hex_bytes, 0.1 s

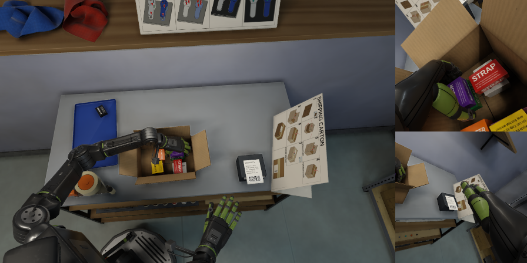R 69 939 104, 15 95 26, 46 -30 83, 30, tips 55 104 74, 27 144 97, 4 154 102, -18 145 97, -40 122 85. L -89 1178 452, 0 100 0, -100 0 -10, 82, tips 15 2 124, 21 -95 125, 4 -95 125, -13 -95 122, -27 -93 107. Base. Camera 1237, 1 90 44, 100 -1 0

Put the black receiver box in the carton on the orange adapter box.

800800800800800800B088008008008008008008008008008008008008008008007F87FF7ED800800800284800800800800800800800800800800800800800800800800800800
